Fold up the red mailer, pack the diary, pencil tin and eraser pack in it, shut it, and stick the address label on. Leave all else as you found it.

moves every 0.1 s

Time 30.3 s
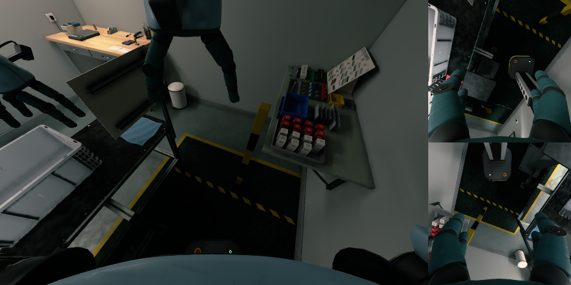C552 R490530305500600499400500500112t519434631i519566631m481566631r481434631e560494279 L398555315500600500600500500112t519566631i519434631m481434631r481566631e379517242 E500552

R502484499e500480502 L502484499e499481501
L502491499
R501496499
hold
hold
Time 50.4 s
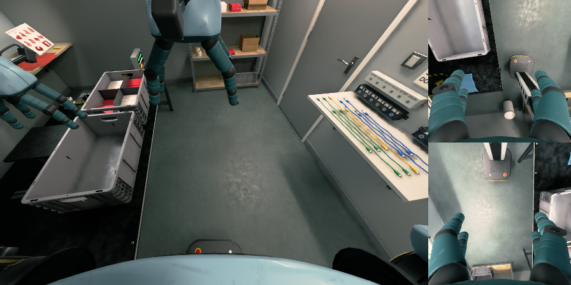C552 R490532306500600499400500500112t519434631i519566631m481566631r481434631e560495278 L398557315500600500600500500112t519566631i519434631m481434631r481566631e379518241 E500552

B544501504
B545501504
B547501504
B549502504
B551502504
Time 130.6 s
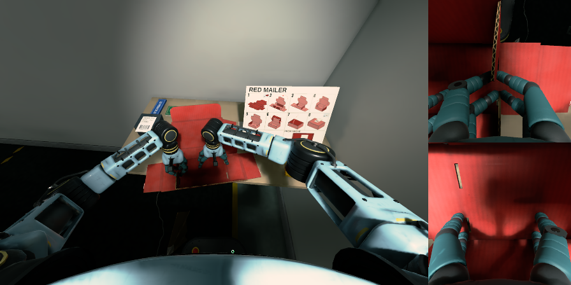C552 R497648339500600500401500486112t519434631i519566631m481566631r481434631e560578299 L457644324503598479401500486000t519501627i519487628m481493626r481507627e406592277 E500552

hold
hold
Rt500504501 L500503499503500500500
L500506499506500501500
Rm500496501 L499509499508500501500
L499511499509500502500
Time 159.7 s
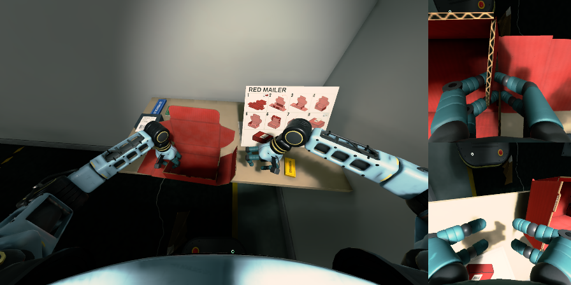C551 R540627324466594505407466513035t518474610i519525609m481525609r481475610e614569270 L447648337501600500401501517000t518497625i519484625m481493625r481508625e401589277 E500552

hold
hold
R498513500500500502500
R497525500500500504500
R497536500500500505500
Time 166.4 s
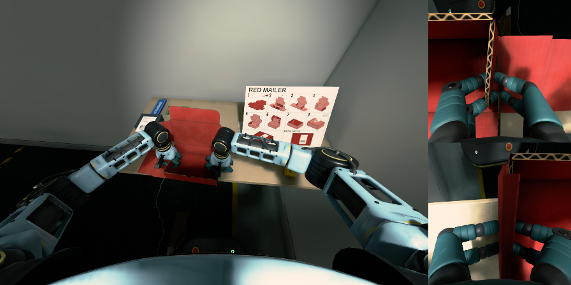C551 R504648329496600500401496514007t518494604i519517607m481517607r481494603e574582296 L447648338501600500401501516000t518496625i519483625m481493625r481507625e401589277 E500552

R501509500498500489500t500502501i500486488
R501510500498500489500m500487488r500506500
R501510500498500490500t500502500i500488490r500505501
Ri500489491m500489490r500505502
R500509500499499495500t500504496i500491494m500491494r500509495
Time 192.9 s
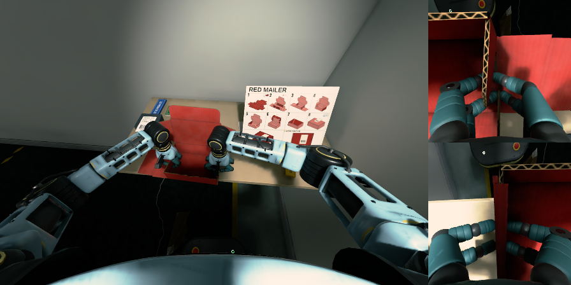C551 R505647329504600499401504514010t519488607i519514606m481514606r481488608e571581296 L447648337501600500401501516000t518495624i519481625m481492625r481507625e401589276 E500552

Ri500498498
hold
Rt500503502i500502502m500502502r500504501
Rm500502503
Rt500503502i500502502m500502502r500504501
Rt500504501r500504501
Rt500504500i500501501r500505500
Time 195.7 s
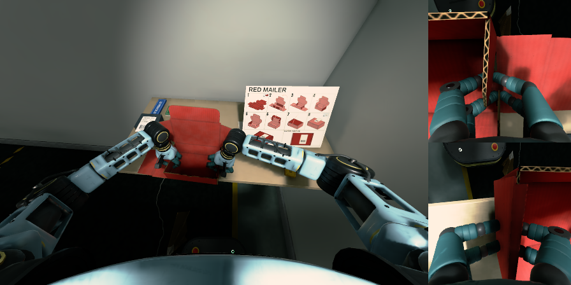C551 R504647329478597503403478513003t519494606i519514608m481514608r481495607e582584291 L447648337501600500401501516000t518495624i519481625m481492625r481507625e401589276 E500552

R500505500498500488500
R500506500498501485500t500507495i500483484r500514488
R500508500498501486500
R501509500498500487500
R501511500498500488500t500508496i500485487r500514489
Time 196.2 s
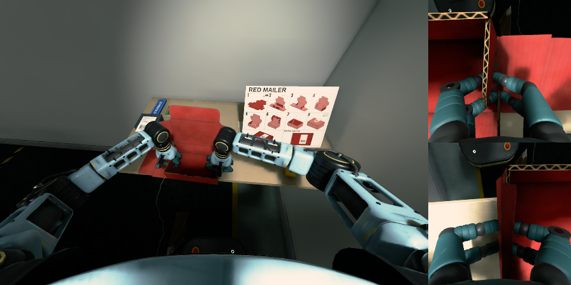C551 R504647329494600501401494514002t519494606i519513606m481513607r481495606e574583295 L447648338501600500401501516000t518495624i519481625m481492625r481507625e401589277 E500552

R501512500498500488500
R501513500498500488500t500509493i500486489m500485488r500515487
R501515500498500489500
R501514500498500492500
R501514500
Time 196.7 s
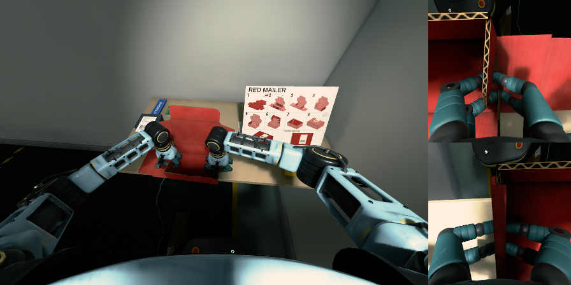C551 R505648330507600499401507514002t519494605i519512604m481512604r481494605e568582297 L447648338501600500401501516000t518495624i519481625m481492625r481507625e401589277 E500552

Ri500487492m500486491r500515488
Lt500490493i500502500
hold
hold
Lm500502500
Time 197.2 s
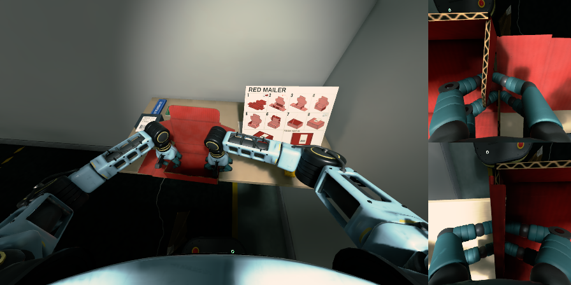C551 R505648330509600499401509514002t519494605i519512604m481512604r481494605e567582297 L447648338501600501401501516000t518494624i519480625m481492625r481507625e401589277 E500552

Lr500496499
R501513500499500499500t500505497i500493496m500493496r500508495
R501512500499500502500t500500499i500500499m500500499r500501500
R500513500500500504500t500498500i500502500m500502500r500498500
R500514500500500504500
R500513500500500503500
R500510500500500503500
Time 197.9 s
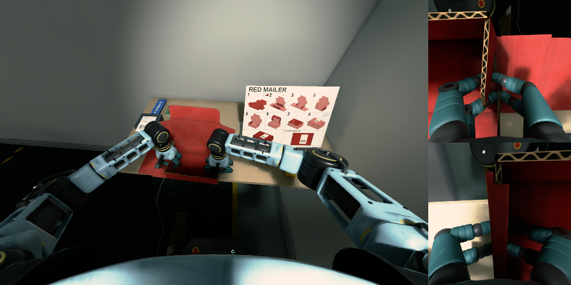C551 R505651329504600499401504514007t519491605i519514603m481514603r481491605e569583295 L447648337501600500401501516000t518494623i519480625m481492625r481507625e401589276 E500552

R500509500500500503500
R500510500500500503500i500500501m500500501
R500509500
Rr500501500
hold
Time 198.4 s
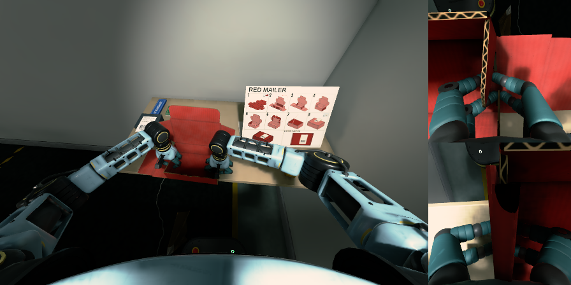C551 R504653329500600500401500514007t519491605i519514604m481515604r481491605e570584295 L447648338501600501401501516000t518494623i519480625m481492625r481507625e401589277 E500552

R501506500500500500500t500501500
Ri500499500
Rm500499500
Rt500497504i500504505m500499505r500497504
R501507500m500503504
R501508500t500500501i500500502m500500501r500501501
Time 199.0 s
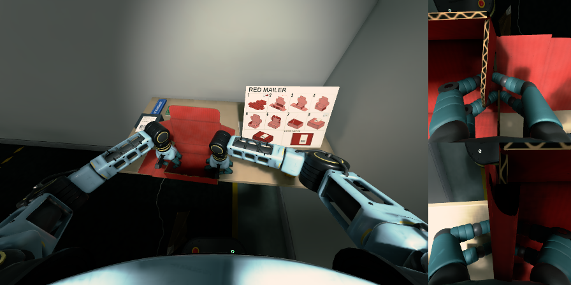C551 R504653329500600500401500514011t519489608i519516607m481515608r481489608e570584295 L447648338501600501401501516000t518494623i519480625m481492625r481507625e401589277 E500552

R501509500t500503498i500494497m500496497r500506497
R501510500t500498501i500496502m500498502r500498501
Rr500496502
Rt500496502m500499503r500495502
Rt500498501i500500503m500500503
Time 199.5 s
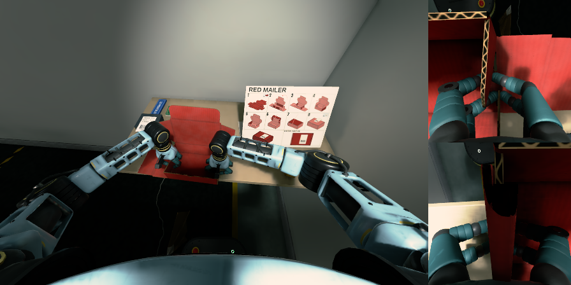C551 R504653330499600500401499514008t519487609i519512607m481512607r481487609e570584295 L447648338501600501401501516000t518494623i519480625m481492625r481507625e401589277 E500552

R500501501500500500500t500499500i500501503r500499500 L500501501500500500500
Rt500501500
Ri500502503m500502503
Rm500502503r500501500 Li500503500
Ri500503503
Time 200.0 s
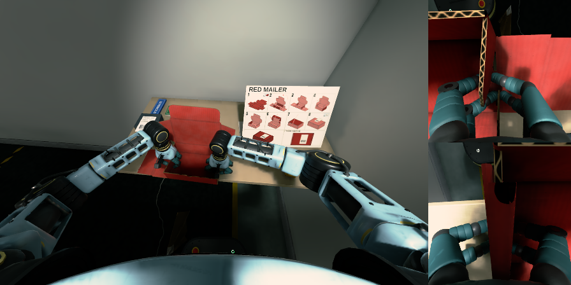C552 R504652329498600500401498514008t519487609i519511609m481512609r481486609e571584294 L447648337501600500401501516000t518493623i519478625m481491625r481507625e401589276 E500552

Rm500503503 L501502500i500504499
Ri500503503 Lt500493495i500505499
Rm500503502
Ri500504503
Ri500504502m500504502
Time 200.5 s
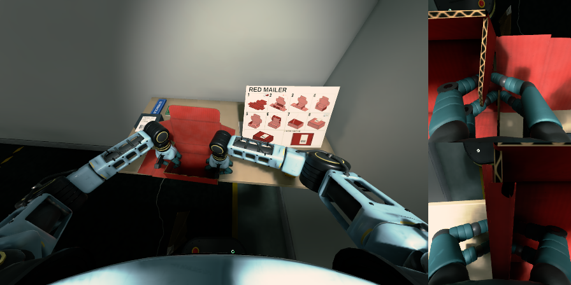C552 R504652329499600500401499514008t519487609i519512609m481512609r481487609e571584294 L447648337501600501401501516000t518492623i519478625m481492626r481507625e401589276 E500552

R503507499 L501506499500499501500
R504512498499501498500i500504502 L501511498
R504514497499501497500m500503502 L501512498500499502500
Rm500503502 L501512498
Lm500502500
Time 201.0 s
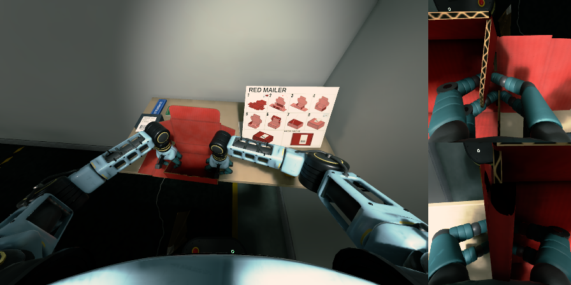C551 R504653330499600500401499514010t519487609i519513608m481513608r481487609e570585295 L447649338501600501401500516000t518492623i519478625m481492625r481507625e401589277 E500552

Lr500497499
Rm500502504
Ri500503505
Li500503500
L500511498499500501500
Rt500505500i500498503m500497503r500505500
R504513498i500497502m500496502
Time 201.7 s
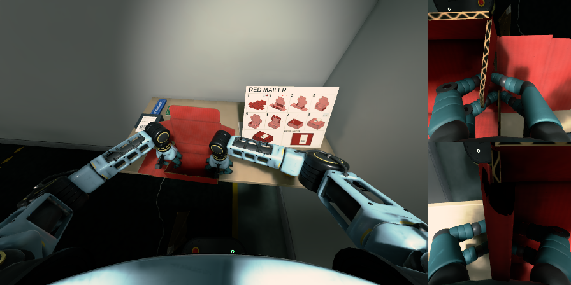C551 R504653330499600500401499514008t519488610i519513608m481513608r481488609e570585295 L447648338501600501401500516000t518492623i519478624m481492625r481508624e401589277 E500552

Rt500500499i500496501m500496501r500503499
Rt500502498i500499500m500499500r500503498
Rt500507494i500493495m500492495r500510492
Rt500512491i500487490m500486490r500516486
Rt500513489i500484486m500483486r500518483
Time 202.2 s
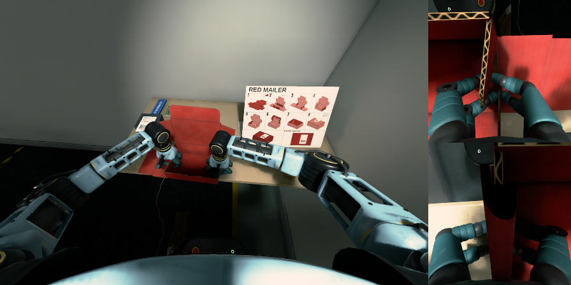C551 R504653330500600500401500514003t519491608i519510607m481511607r481491609e570585295 L447648338501600501401500516000t518492623i519478624m481492625r481508624e401589277 E500552

Rt500512490i500484487m500484487r500517484
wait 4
R500501501500500500500
hold
hold
hold
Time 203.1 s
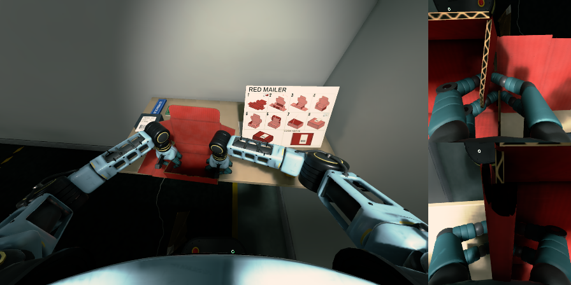C551 R504653329499600500401499514003t519491608i519510607m481510607r481491609e570584294 L447648338500600501401500516000t518492623i519478624m481492624r481508624e401589276 E500552

R500500500500500500500
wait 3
R500501500t500509492i500487489m500487489r500514487
R501506499500500499500t500504497i500495496m500495496r500506495
R503512498t500499500i500501500m500501500r500499500
R503514498500500498500t500498500i500502500m500502500r500498500
hold
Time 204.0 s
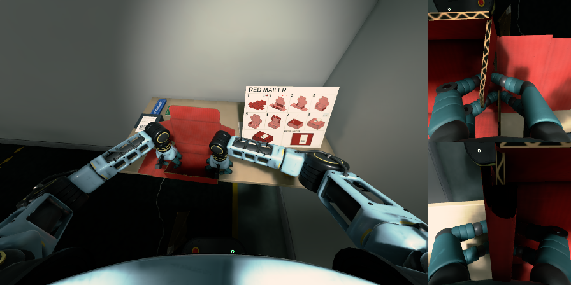C551 R504653329499600500401499514005t519490609i519511607m481512607r481490609e570585294 L447649338500600501401500516000t518492623i519478624m481492625r481508624e401589276 E500552

hold
R503514498
hold
hold
hold
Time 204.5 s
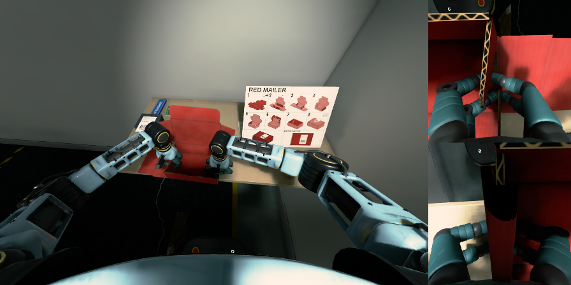C551 R504653330500600500401500514007t519489609i519512607m481512607r481489609e570585295 L447649338501600501401500516000t518492623i519478624m481492624r481508624e401589277 E500552

R502513500t500505501i500503503m500502503r500505500 Lt500496497i500502500m500501500r500498499
R502511502500499499500 L500508498t500499500i500501500m500501500r500499500
R501510503t500500499i500501502m500501502r500500499 L501492499t500502500i500498500m500498500r500502500
R500509505500498499500t500503496i500494497m500494497r500506494 L500472499t500504500i500496501m500496501r500504501
Rt500508492i500487492m500487492r500513488 L498453501t500515503i500491503m500489503r500510503
Rt500512489i500484487m500484487r500518483 L492443503t501525506i500488505m500486505r500514505
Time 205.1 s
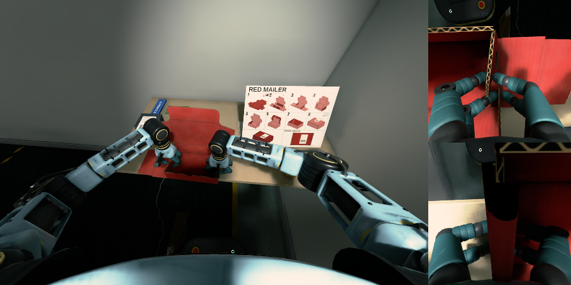C551 R504653330500600500401500512004t519491608i519511606m481511607r481491609e570584295 L447642337500600501401500516009t517499624i519474625m481488625r481512625e400587277 E500552

Rt500511490i500485488r500517484 L478451504499498500500t501521506i500492505m500490505r500511505
Rt500510491 L462463506t501513504i500499504r500505504
L455476506499497500500t500506502i500504502m500498502r500502502
L456484506i500507501m500499501
L464489505500498501500t500502501i500508501
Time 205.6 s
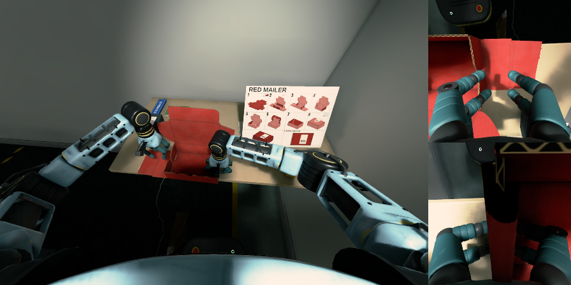C551 R504653330500600500401500512003t519491608i519510606m481511607r481492608e570584295 L434628339500600500401500513035t518521631i519470630m481478630r481522631e393581275 E500552

L472493504
L482496503t500501500i500504500
Li500502500r500501500
hold
hold
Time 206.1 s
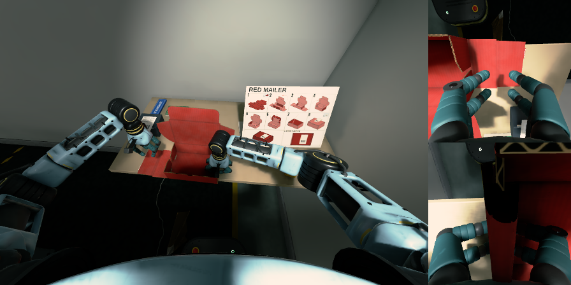C551 R504653330500600500401500512003t519491608i519510606m481511607r481492608e570584295 L427626340500600500401499512030t518523631i519477631m481477631r481523631e390578274 E500552

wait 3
L501501501
hold
hold
Lt500502501i500498501m500497501r500502501
Lt500513503i500488503m500487503r500512503
Lt500525503i500473503m500472503r500528503
Lt500534500i500464500m500463500r500536500
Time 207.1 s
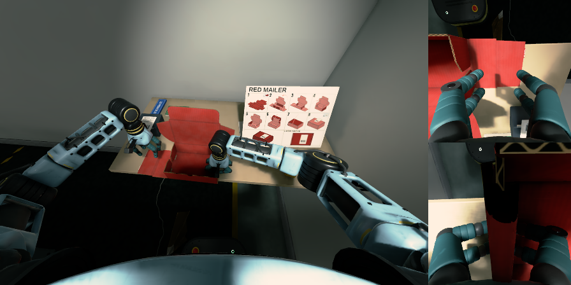C551 R504653330500600500401500512003t519491608i519510606m481511607r481492608e570584295 L427626340499600500401499512066t518542635i519460634m481459634r481541634e390578274 E500552

Lt500530497i500469497m500469497r500531497
hold
Lm500491498r500509498
Li500496499
hold
L494503501500497500500t500495500i500505500m500505500r500495500
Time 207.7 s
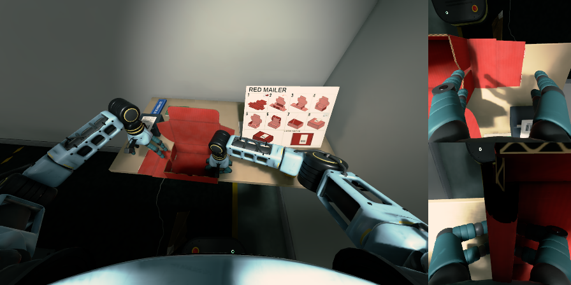C551 R504653330500600500401500512003t519491608i519510606m481511607r481492608e570584295 L427626340499600500401499512112t518566631i519434631m481434631r481566631e390578274 E500552

L481508502500491500500i500505500r500495500
L466513502500485500500i500505500r500496500
L453518503500480500500t500496500i500504500m500504500r500496500
L445520503500477500500t500495501i500508502m500508502r500492502
L442522503500475500500t500498500i500502500m500502500r500498500
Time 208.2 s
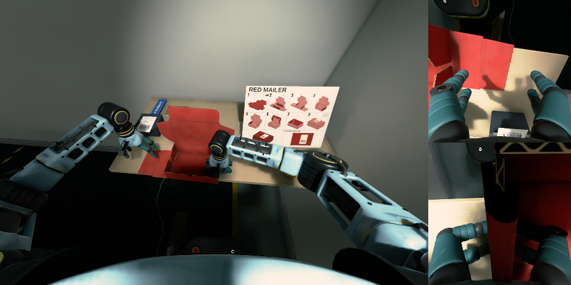C551 R504653330500600500401500512003t519491608i519510606m481511607r481492608e570584295 L416630340500600500400500496102t518559632i519441631m481440631r481559632e387578269 E500552

L441522502500474500500t500493501i500512502m500512502r500488502
L440522502500474500500t500502499i500498499m500498499r500502499
L450518502500478500500t500494501i500509501m500509501r500491501
L467512501t500503499i500494498m500495498r500506498
hold
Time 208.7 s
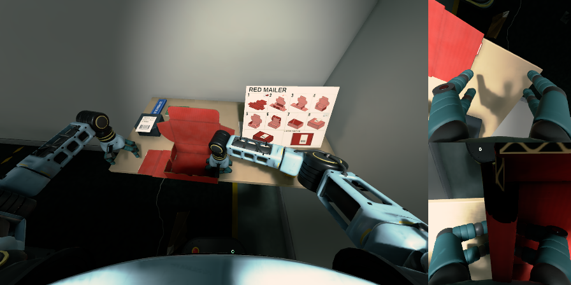C551 R504653330500600500401500512003t519491608i519510606m481511607r481492608e570584295 L393638341501600499407501462089t518554632i519449633m481448633r481552633e385577266 E500552

hold
hold
Lt500501500r500501500
L501503501m500499500
L501514501500499501500
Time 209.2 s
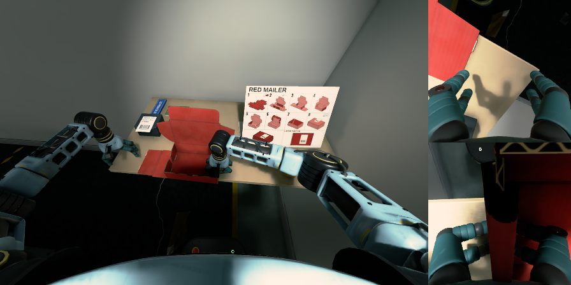C551 R504653330500600500401500512003t519491608i519510606m481511607r481492608e570584295 L392639341500600500408500460100t518558631i519442631m481442631r481558631e385577266 E500552

L501525501
L503529500
L504526500
L506517500
L507509500
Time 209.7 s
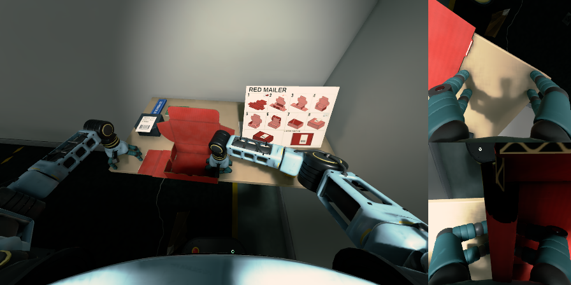C551 R504653330500600500401500512003t519491608i519510606m481511607r481492608e570584295 L393648341500600500409500460100t518558631i519442631m481442631r481558631e387580266 E500552

L508503500
L509503499
hold
Lt501499500i500498500
Li500496500m500499500
Li500495500r500498500
Lt500499500i500494499
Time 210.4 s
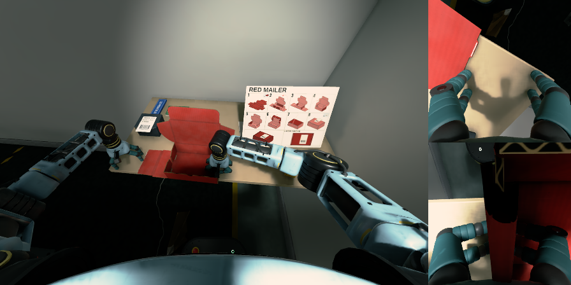C551 R504653330500600500401500512003t519491608i519510606m481511607r481492608e570584295 L394648341500600501409501459096t519558631i519446632m481442631r481558631e387581266 E500552

Lt500499500i500493499
Li500492498
Li500491498
L504502499
L504500499i500490498
L504496499
L504493499i500488497
L506486500r500501500
